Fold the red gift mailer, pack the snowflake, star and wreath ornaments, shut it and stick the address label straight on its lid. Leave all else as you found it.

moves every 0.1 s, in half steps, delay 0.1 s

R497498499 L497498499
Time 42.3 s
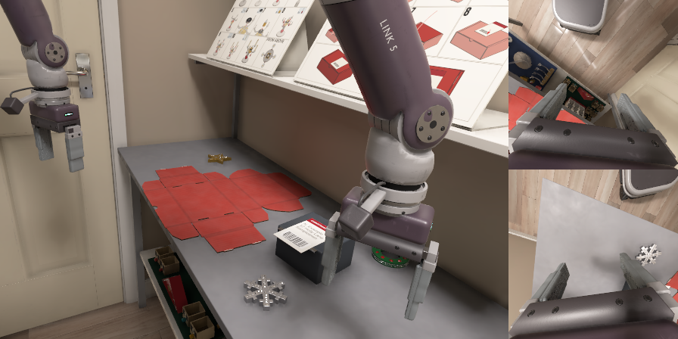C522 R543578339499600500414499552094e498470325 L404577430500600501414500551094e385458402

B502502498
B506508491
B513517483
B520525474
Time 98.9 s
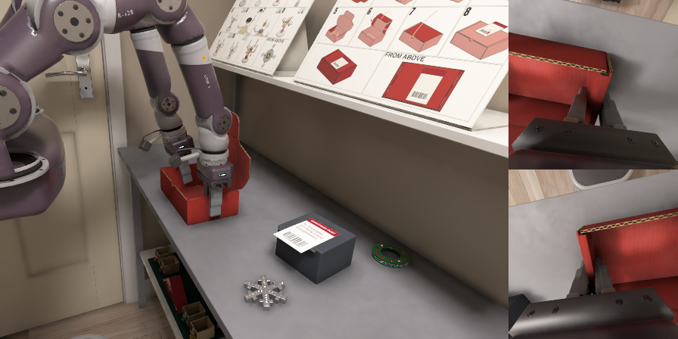C522 R484609442501600498451502587014e459491419 L462608488525596508451505587026e423488475

L505500507515500474500
L510502508521498470500
L511502509525496471490
L502504508522494485500
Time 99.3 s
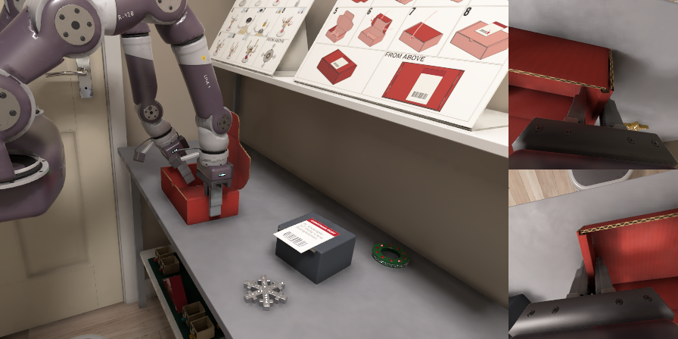C522 R484609442501600498451502587014e459491419 L464608489544587520452504587027e421490473

L496508507516492500490
L496512507511494504490
L498516503509496500500
L501520503507498495500
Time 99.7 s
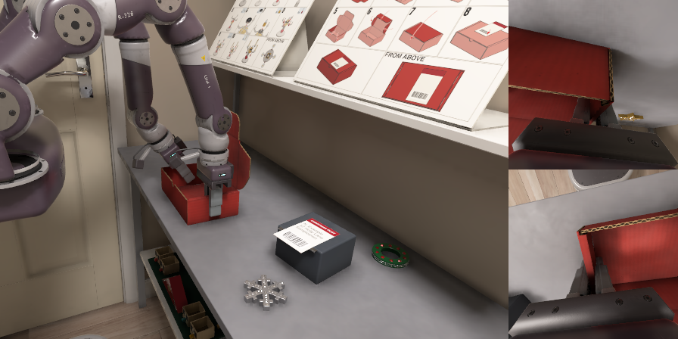C522 R484609442501600498451502587014e459492420 L464608490547583530449498586016e423492470

L503522504509498491497
L501520503510498490500
L499514502510498490490
L498510499507498492500
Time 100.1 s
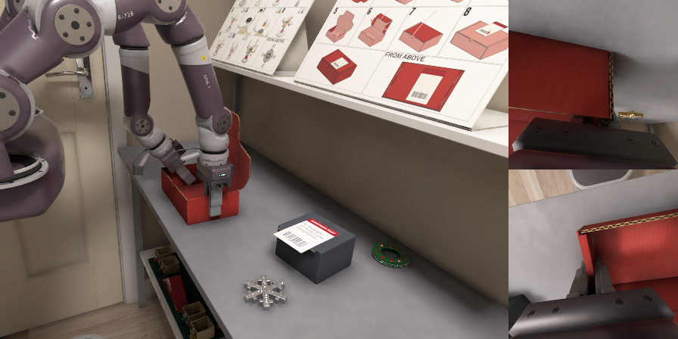C522 R484609442501600498451502587014e459492420 L464609491552578534449497586016e424496469

L498510499507498492500
L498512499506496494493
L498512499506496494493
L498516499507496495493
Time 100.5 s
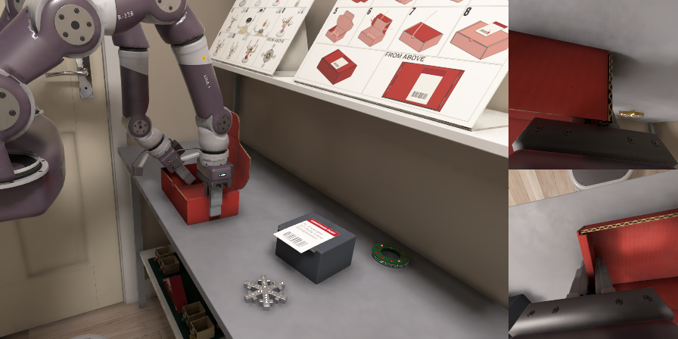C522 R484609442501600498451502587014e459492419 L464609491554578533450499586014e424496469

L498518499506496497506
hold
hold
hold
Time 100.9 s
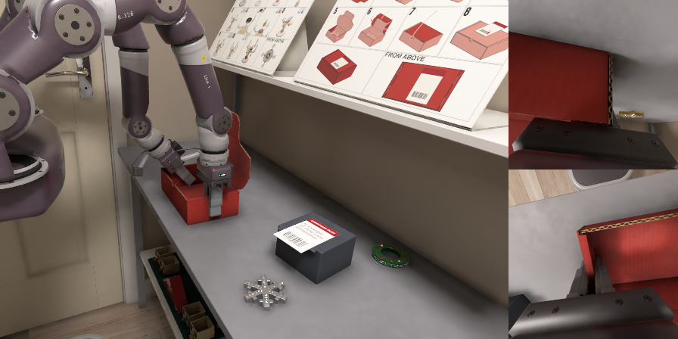C522 R484609442501600498451502587014e459492419 L464610491554578533450498586014e424497469

L498514499506496497510
L498516499506496497506
L497512498501498498500
L497500494489502508505
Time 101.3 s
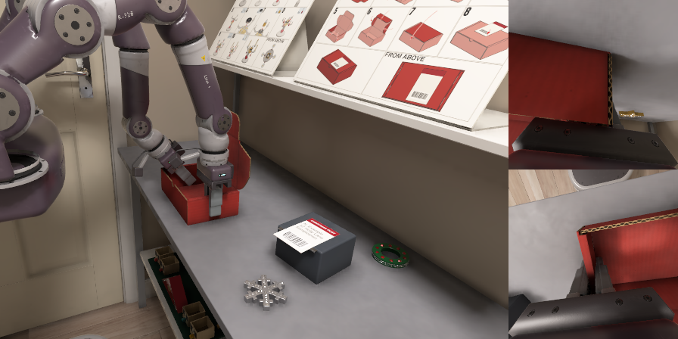C522 R484609442501600498451502587014e459492419 L464610491553578533450498586020e424496469

L496490491479504518500
L493486492475504525500
L488492493474504531500
L490498494480502528500
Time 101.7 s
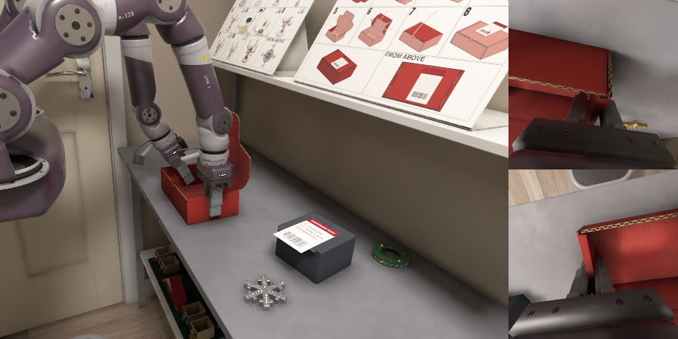C522 R484609442501600498451502587014e459491419 L463609489539591516452505588026e421490474

L491498495486500524500
L493498496488500521500
Re499504502 L494498494488500521500e523492513
L492498493489500519500
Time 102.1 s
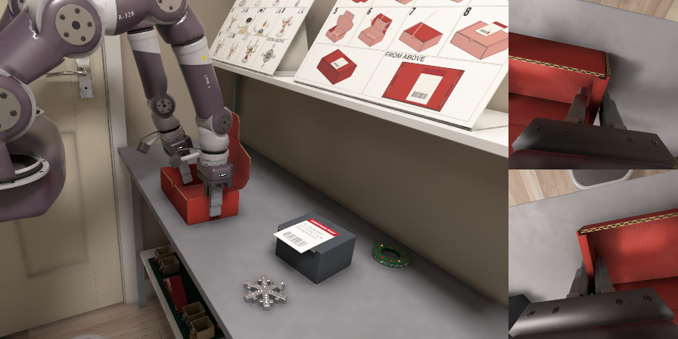C522 R484609442501600498451502587014e459492419 L461608488523597507451505587026e423488476

L490500492488500521500
L491500495488500521500
L491498495489498519500
L491498495489500519504
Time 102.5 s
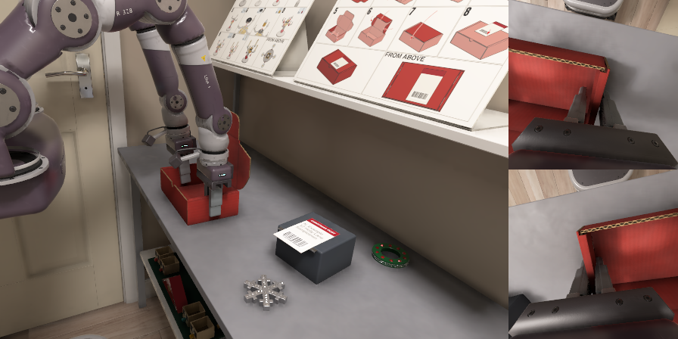C522 R484609442501600498451502587014e459491419 L459608487508600499450505587026e425489477

L495500497496500516500
L497504498506500510500
L500502500509500505500
hold
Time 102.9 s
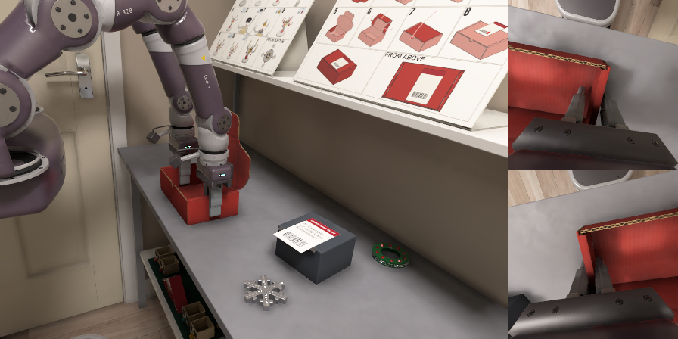C522 R484609442501600498451502587014e459491419 L459609487500600500450500587030e427490477

hold
hold
hold
R502500501500498500517
R505492503503498502500 L498494499
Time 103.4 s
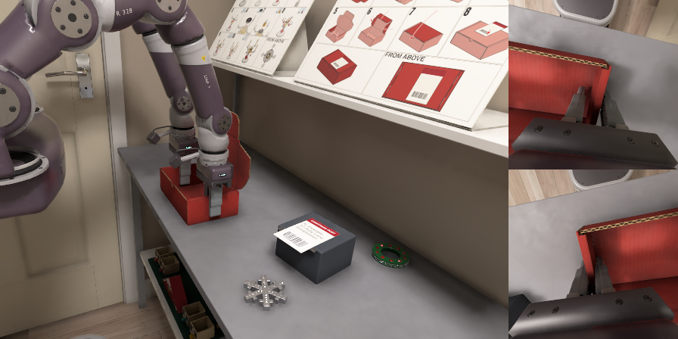C522 R484609442501600498450502587025e459492419 L459609487500600501450499587030e427490476

R505464503 L498466499
R502434501 L497436501498500499500
R498422499 L496422500
R498426499 L495428502
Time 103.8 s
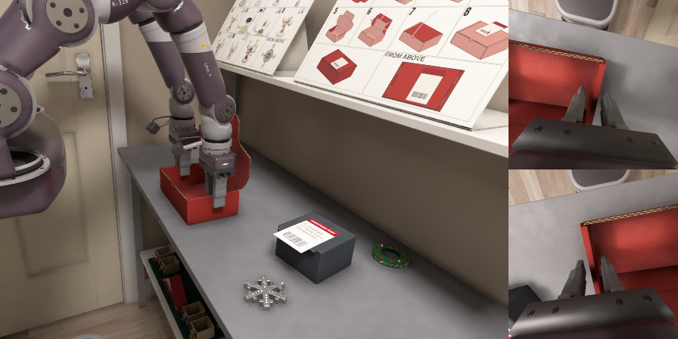C522 R485598442500600500450500587031e456484416 L458598487500600500450500587030e422482475

R500454500 L499454502
R500484500
hold
R498500499500500500470 L500498500500500500470
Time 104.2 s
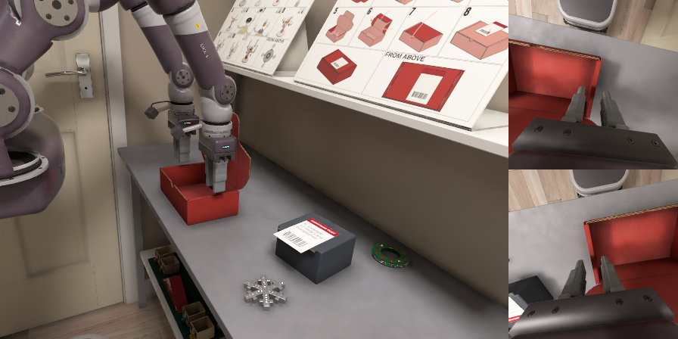C522 R485592443500600500450500587031e454480414 L458592488500600500450500587030e419479474

hold
hold
hold
L499502497
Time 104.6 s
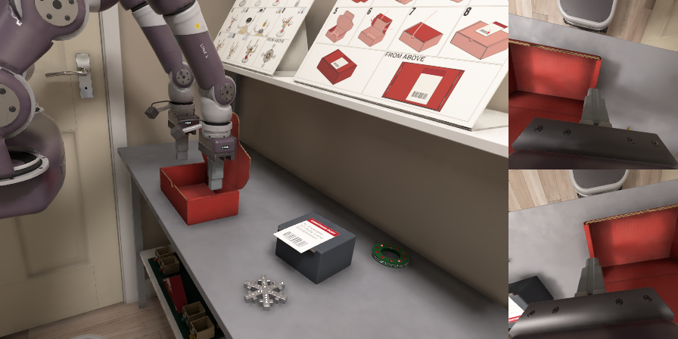C522 R485592442500600500450500587000e454480414 L458592488500600500450500587000e419479474

R500512500 L499514497
R497524501 L500524496
R496526503 L500526496
R495522504 L500520496
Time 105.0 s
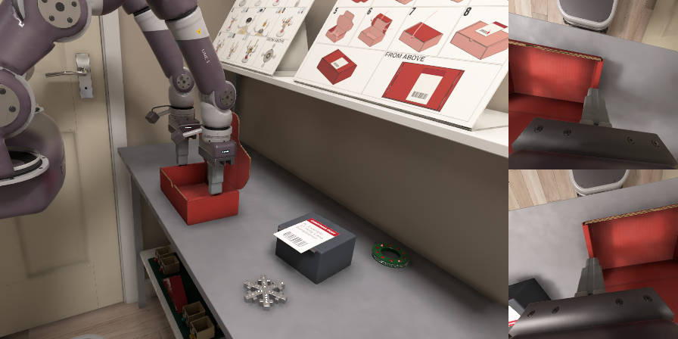C522 R485596443500600500450500587000e455482415 L459596487500600500450500587000e421481475

R495518502500500500500 L500516496
R495520502 L500520496
R495522502 L500522496
R495520502 L500520496
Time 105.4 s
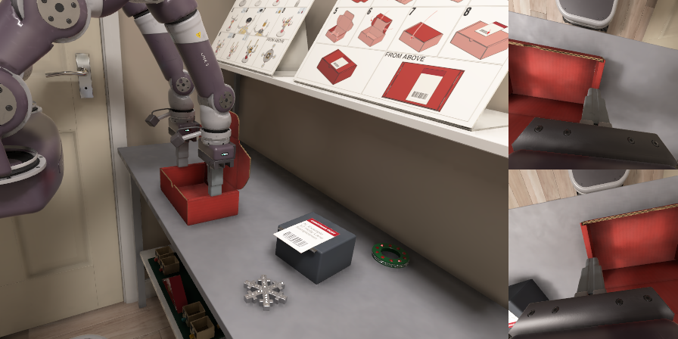C522 R484597443501600500450501587000e455484416 L459597487501600501450500587000e422482475

R497504498 L498504499
R499486497 L497486501
R500466496 L496466503
R498454495 L494454503
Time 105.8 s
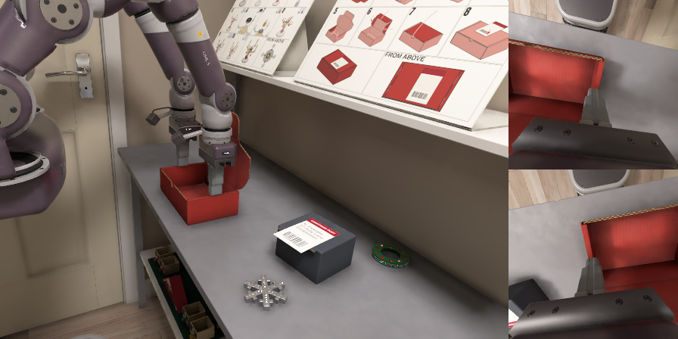C522 R485594443500600499450501587000e454482415 L459594487500600500450500587000e420480474

R497466494 L493466501
hold
hold
R500500500
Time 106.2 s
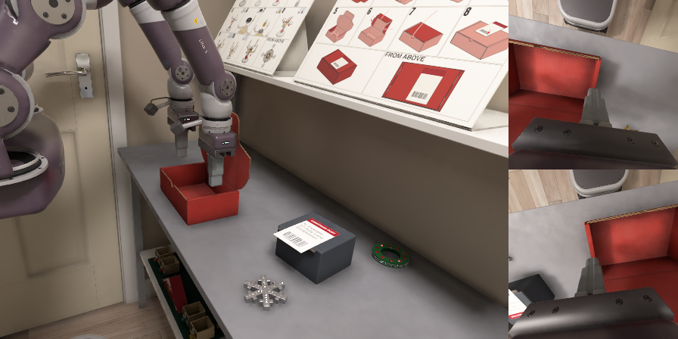C522 R485590442500600500450500587000e453479413 L458590488500600500450500587000e418477474

hold
hold
R497498498
R497496498
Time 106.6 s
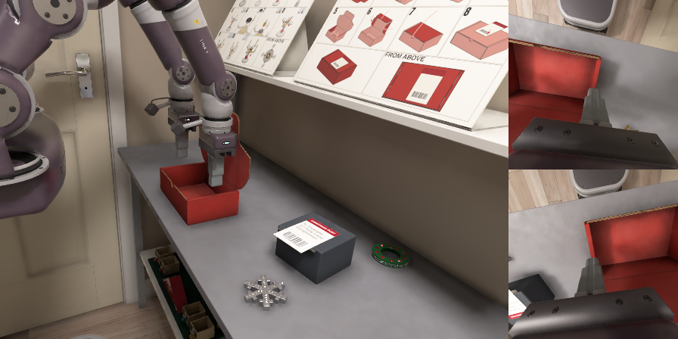C522 R485590442500600500450500587000e453479413 L458590488500600500450500587000e418477474

hold
hold
hold
R518508455500500500540 L485490547503502495540
R536516410500498500540 L471482594506504490540
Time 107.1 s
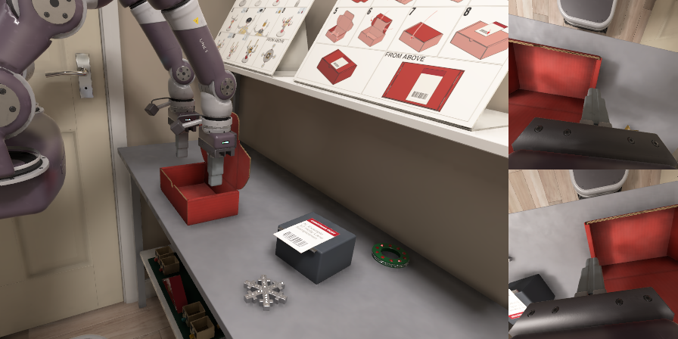C522 R485590442500600500450500586000e454479411 L458590488500600500450500587000e417477476

R544518392500498500540 L464478615505504487540
R545518395498498499540 L468480615506504490540
R544518392498498499540 L489494615509506489540
R545518390498498499516 L513512612509506489515
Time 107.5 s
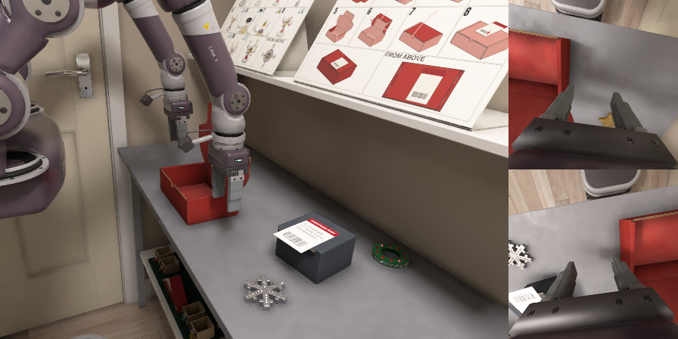C522 R493593422500600500449500586078e460479403 L452586510508600503453502588080e410475485

R546518393498498499500 L543534595509504489500
R546518393498496499500 L568552579509504489500
R545520390 L582560571507504488500
R545518395498498499500 L582558566506504490500
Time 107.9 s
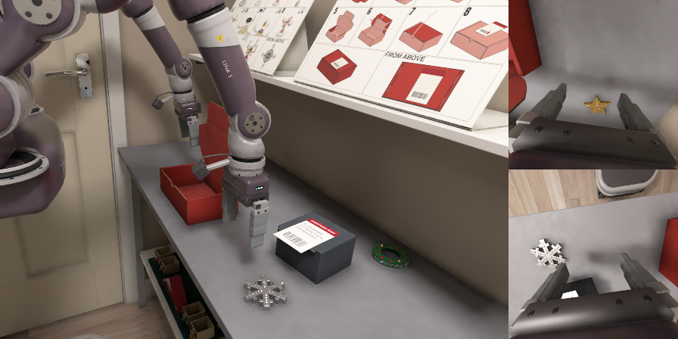C522 R505598397499600500447500585094e470483386 L463595532517598507457501590094e416491499

R537516404 L573552559506504490500
R530512421 L559542546506502490500
R517506452499498497500 L533524527
hold
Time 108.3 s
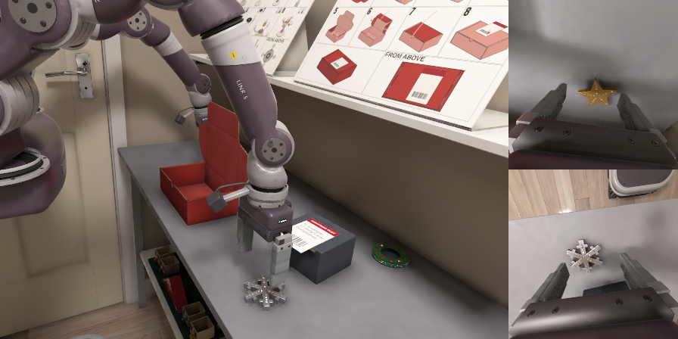C522 R512602379499600500446499584094e474487376 L477605544523597509459501591094e422506504

R499498497498500499500
hold
hold
hold
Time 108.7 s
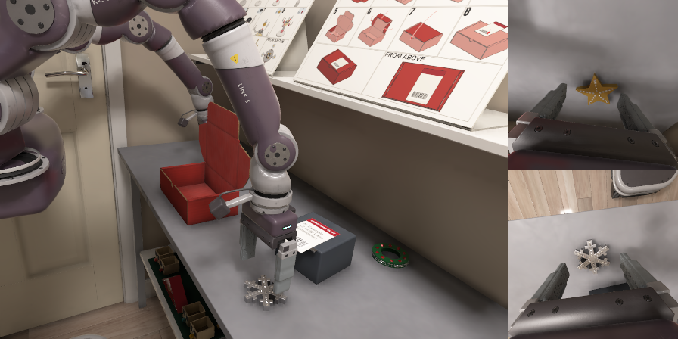C522 R513602378500600500445500584094e474487376 L477605544524597510459501591094e422506504

hold
R500498500
hold
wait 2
R502528501501502498500
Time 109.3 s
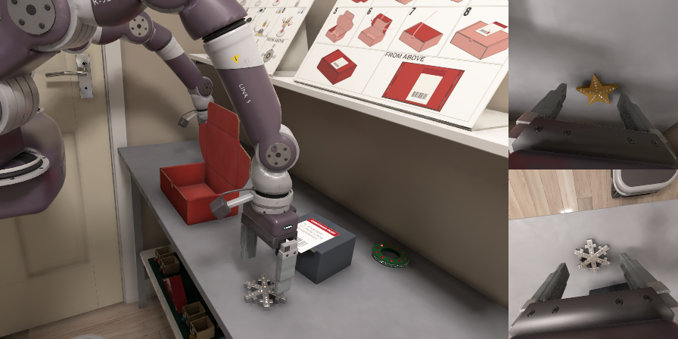C522 R513602378500600500446500584094e474487376 L477605544524597510459501591094e422506504

R506554501501504498500
R504556500
R500542500
R497522498 L498498499
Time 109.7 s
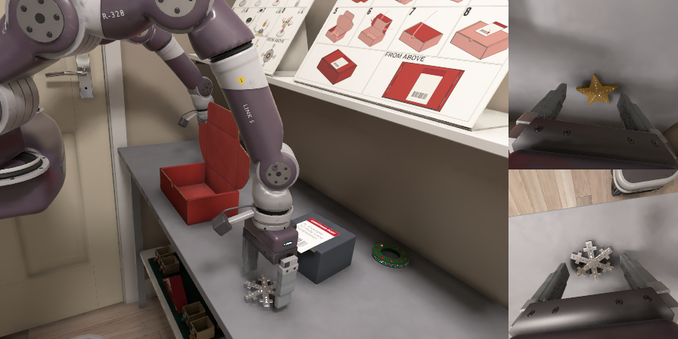C522 R514612378500600500447500585094e479496376 L477605544524597510459501591094e422506504

hold
hold
R497498501500500500496
hold
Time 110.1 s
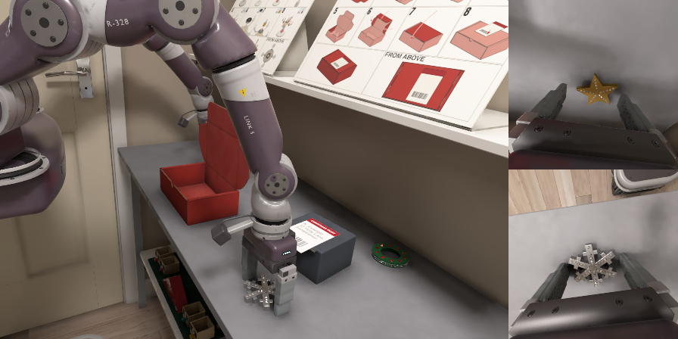C522 R514613378500600500447500585094e479496376 L477605544524597510459501591094e422506504

R500498500500500500496
hold
R498498499500500500496
hold
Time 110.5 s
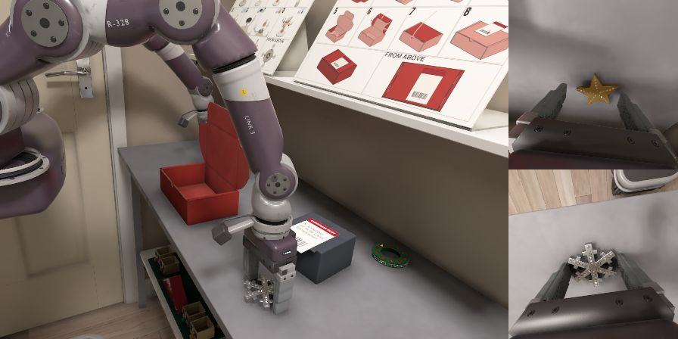C522 R514613378500600500447500585082e479496376 L477605544524597510459501591094e422506504

R497498501500500500496
hold
R498498499500500500496
hold
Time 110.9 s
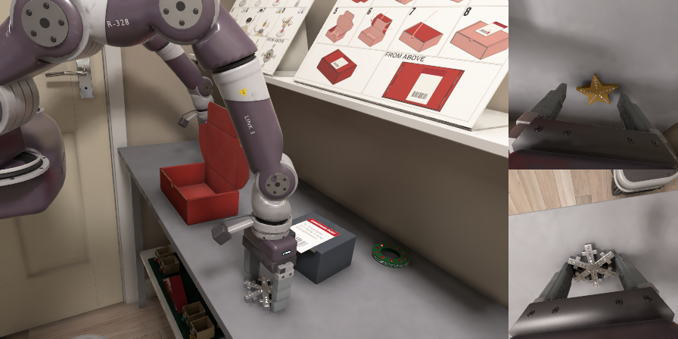C522 R514613378500600500447500585078e479496376 L477605544524597510459501591094e422506504

R498498499501500498496
hold
R498498499500500500496
hold
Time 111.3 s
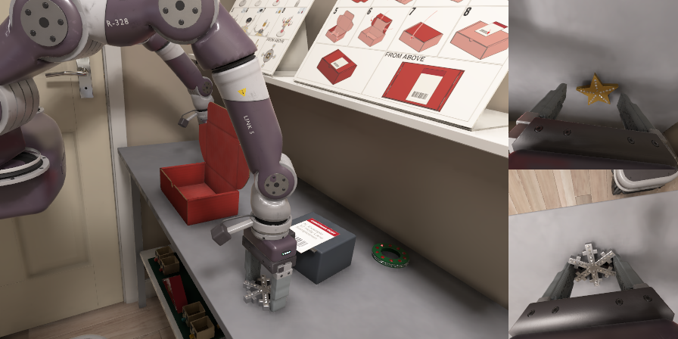C522 R514613378500600500447500585070e479496376 L477605544524597510459501591094e422506504

hold
hold
R497498501500500500506
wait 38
R492452510
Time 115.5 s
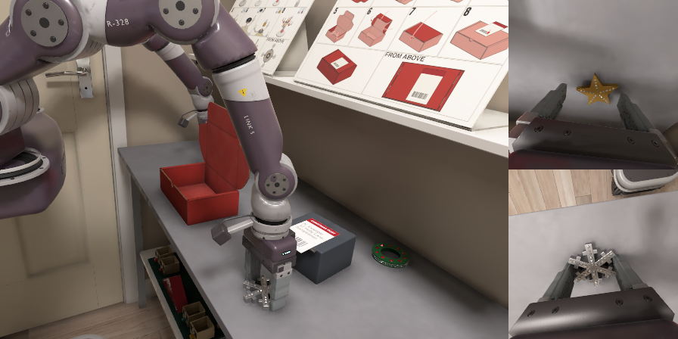C522 R514613378500600500447500585070e479496376 L477605544524597510459501591094e422506504

R484408525
R465404551
R448426574500502500500
R441438586
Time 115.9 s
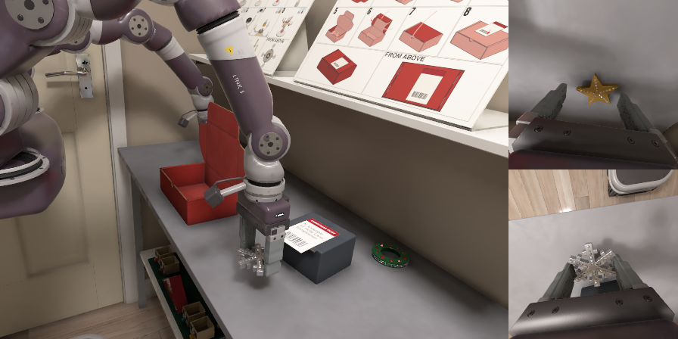C522 R507596388501600500448501585070e469481382 L477605544524597510459501591094e422506504

R439444590
R439450594
R440458599501502503500
R444476604
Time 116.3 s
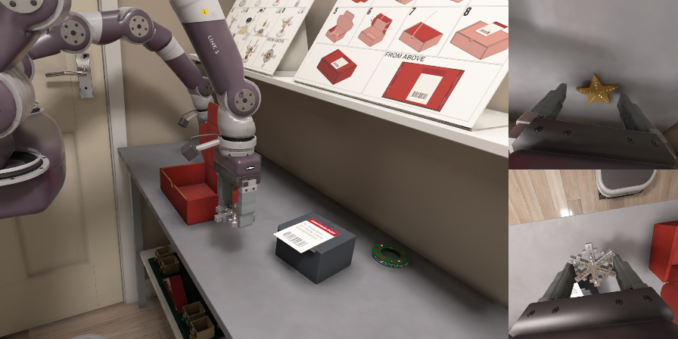C522 R495586408501600499448502586069e457472393 L477605544524597510459501591094e422506504

R450494610
R456504613503500502500
R457510614
R457512614
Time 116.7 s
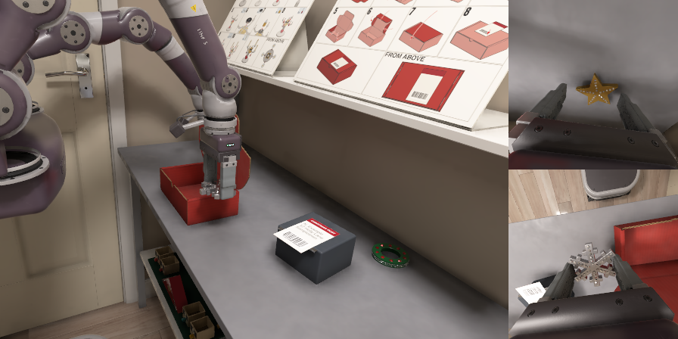C522 R487586428500600499449501586069e453473402 L477605544524597510459501591094e422506504

R457512614503502499500
R456512615
R459512610
R464510597
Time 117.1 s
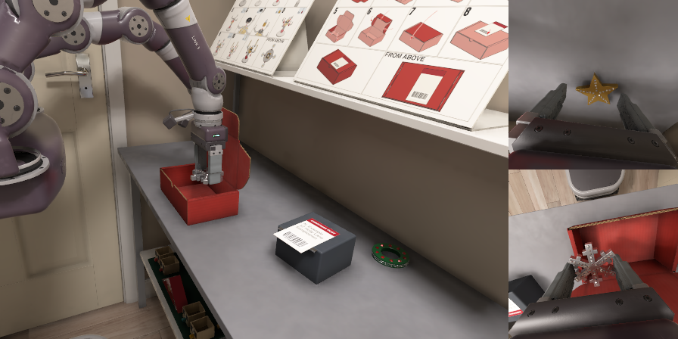C522 R477589455501600499450502586069e447481420 L477605544524597510459501591094e422506504

R469508581
R481504547
R491502516
hold
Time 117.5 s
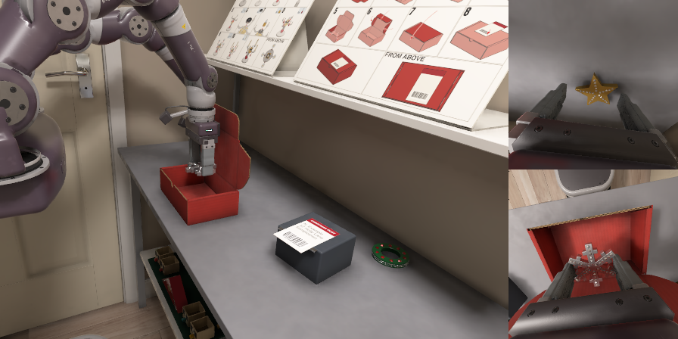C522 R473591466501600499450501586069e445484426 L477605544524597510459501591094e422506504

R499498497502502501500
hold
R499498497500500500500
hold
hold
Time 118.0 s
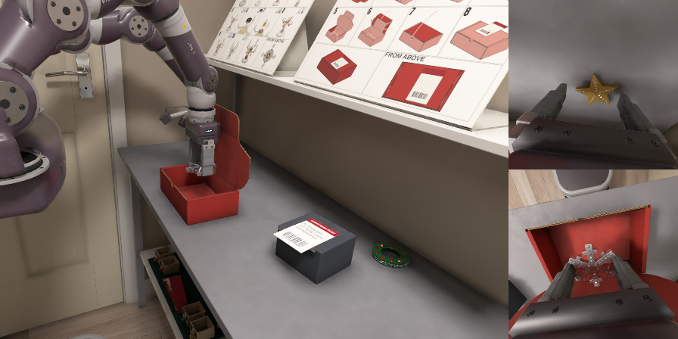C522 R473591466500600500450500587069e445484426 L477605544524597510459501591094e422506504

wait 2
R499528497
R499560497
R499572497
R499566497
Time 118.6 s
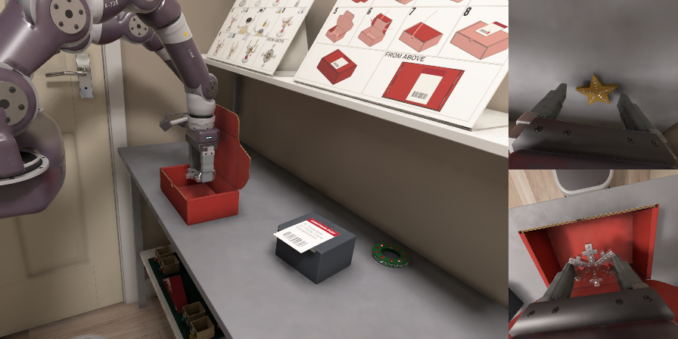C522 R473599466500600499450501587069e448491429 L477605544524597510459501591094e422506504

R498554499
R498542499
R499532497
R499522497500500500525
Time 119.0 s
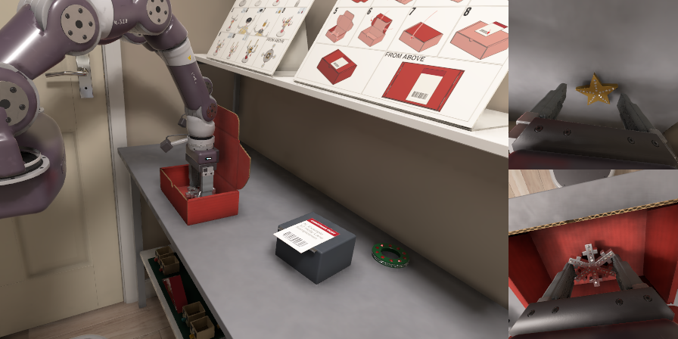C522 R473610466500600500450501587069e450499432 L477605544524597510459501591094e422506504

R499510497
R499502497
hold
hold
hold
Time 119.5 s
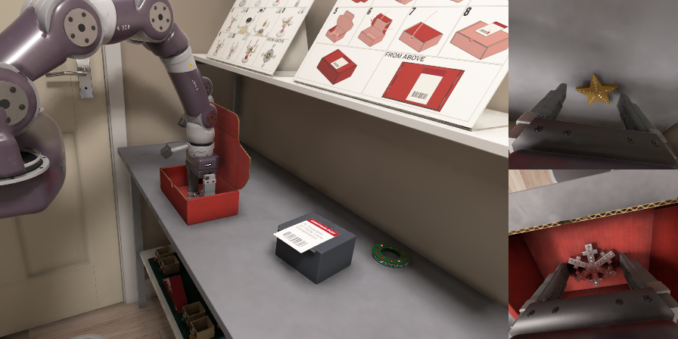C522 R473613466500600499450501587094e450500432 L477605544524597510459501591094e422506504

hold
hold
R500498496
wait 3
R498456499
R500414500
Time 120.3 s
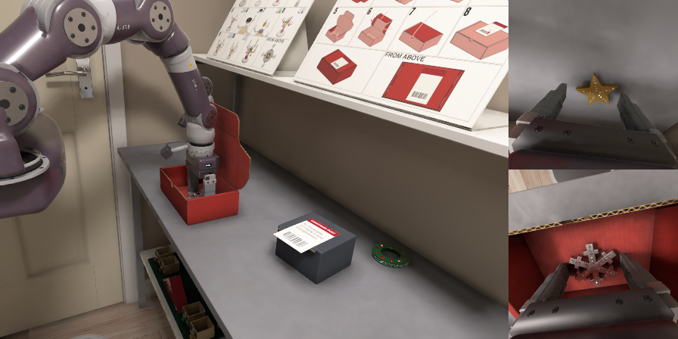C522 R473613466500600499450501587094e450500432 L477605544524597510459501591094e422506504

R501394498
R501404489500500500496
R518432451501504498500
R538462407503508495496
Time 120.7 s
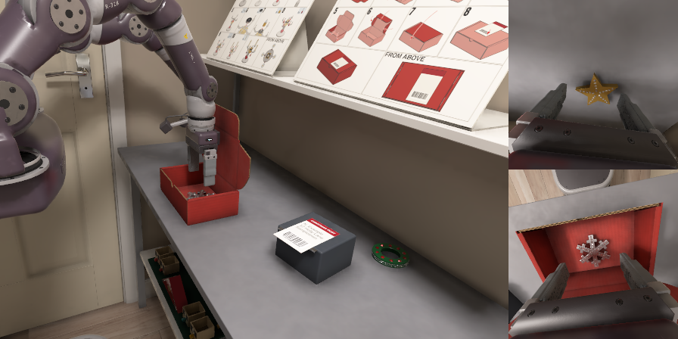C522 R474592465501600501450500587090e446483423 L477605544524597510459501591094e422506504

R549478383503510495500
R549480379501512494496
R548480380501512494500e522464436 Le500504500
R548480380502512492496
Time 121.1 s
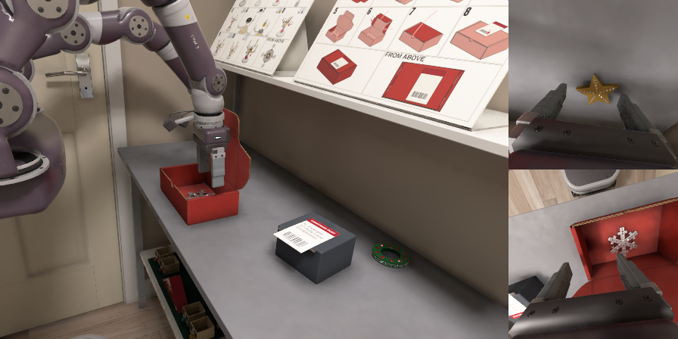C522 R483588444505600503456500590082e449477412 L477605544524597510459501591094e422506504

R548480380500512491500
R549482379499510493496
R549480379501510494500
R545482386501512494496
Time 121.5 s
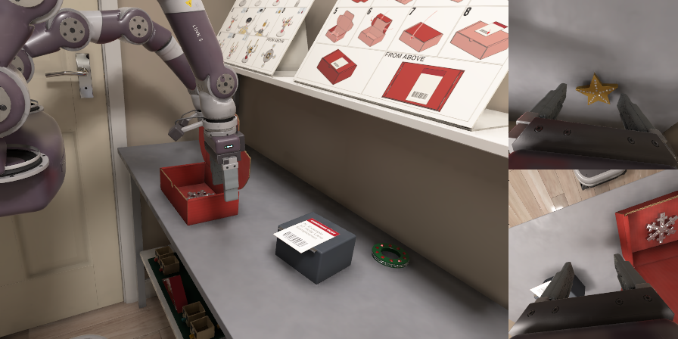C522 R494584416511599505464499593074e453469393 L477605544524597510459501591094e422506504

R526488428498508495500
R509494471497502496496
R500498496
R498498499498500499496
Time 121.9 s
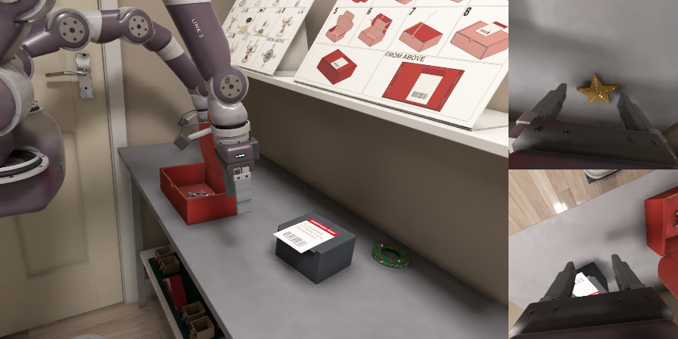C522 R499582404514599505468500595066e454468388 L477605544524597510459501591094e422506504

hold
R498500499500500500496
R498500499e496508500 L500500500
R498498499500500500496 L512514507502502501500
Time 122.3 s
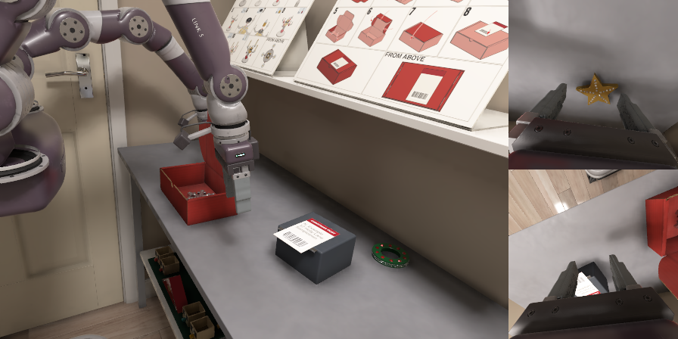C522 R499582404514599504468500595058e453469388 L477605544524597510459501591094e422507504

L523526513
R500498500500500500496 L519530511
L507530504501500498500
R498498499500500500496 L500516500
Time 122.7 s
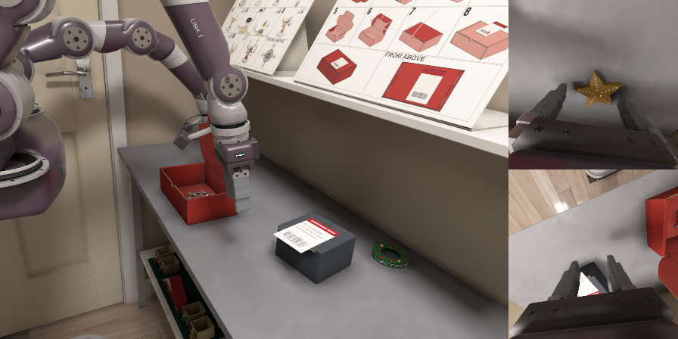C522 R499582404514599504468500595050e453469388 L481610546523597510459500591094e424514504

hold
R497498496500500500496
L498500499500500500496
hold
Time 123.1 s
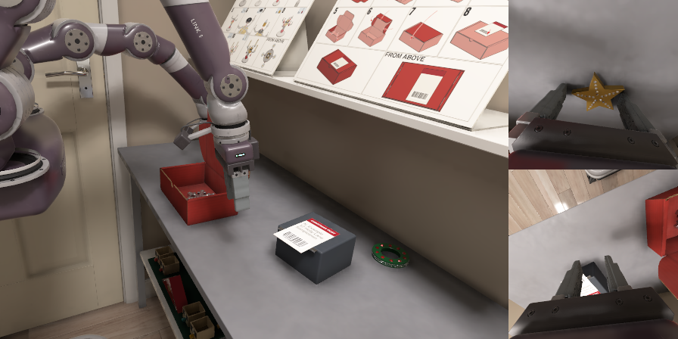C522 R499582404514599504468500595042e453469388 L481612546524597511459500591094e424515505

L498500499500500500496
hold
L498500499500500500496
R500498500500500500497
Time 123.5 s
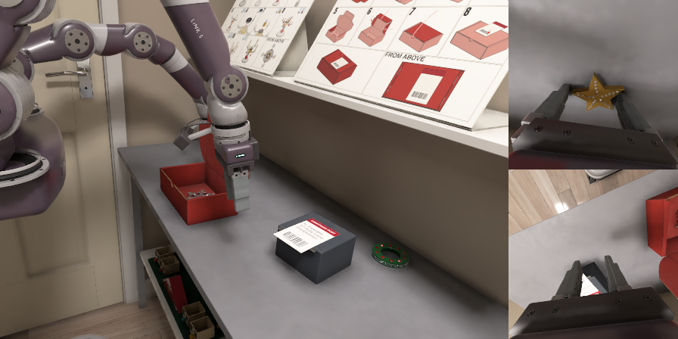C522 R499582404513599504468500595042e453469388 L481612546524597511459500591083e424516505

L498500499500500500496
hold
L498500499500500500496
hold
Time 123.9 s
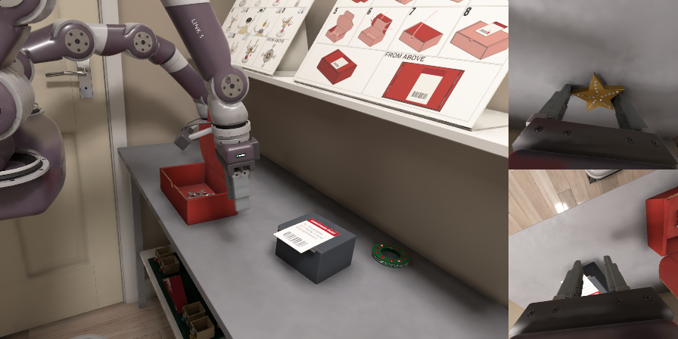C522 R500582404513599504468500595039e453469388 L481612546524597511459500591080e424516505

L500500500500500500496
hold
L498500499500500500496
hold
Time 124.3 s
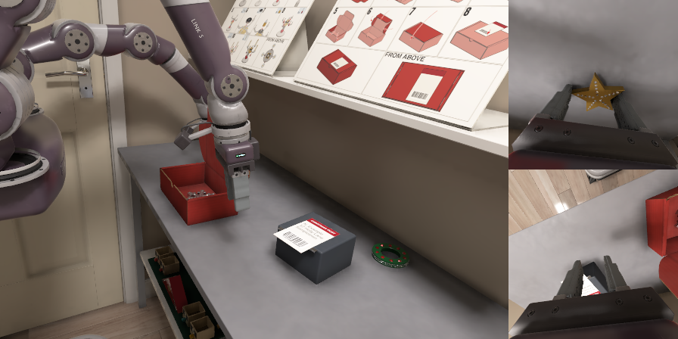C522 R500582404513599504468500595039e453469388 L481612546523597511459500591076e424516505

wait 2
L471462482
L442426461499498502500
L419416444
L409434433497498505500
